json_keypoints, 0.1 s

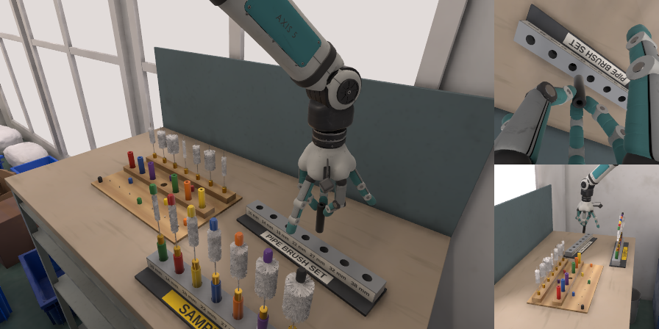R 714 -145 155, 10 -2 -100, 23 97 0, 10, tips 0 -14 147, 93 -31 144, 9 12 147, -6 8 146, -97 -31 142. Base. Camera 288 -454 517, 52 71 -47, 81 -58 2
{"arm": {"points": [702.2, -142.0, 274.6, 710.3, -159.2, 155.2, 717.2, -130.3, 155.2], "thumb": [0.0, -14.1, 146.9], "index": [93.4, -30.8, 143.6], "middle": [8.8, 11.6, 146.8], "ring": [-5.8, 8.0, 146.0], "little": [-96.6, -31.3, 142.2]}, "base": [0.0, 0.0, 0.000]}

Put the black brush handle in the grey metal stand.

{"arm": {"points": [720.9, -193.0, 268.8, 730.5, -205.9, 149.5, 735.2, -186.4, 149.4], "thumb": [0.0, 0.8, 138.6], "index": [93.4, -30.5, 143.8], "middle": [2.8, -1.6, 139.2], "ring": [-2.0, -0.7, 140.8], "little": [-99.6, -32.3, 140.0]}}
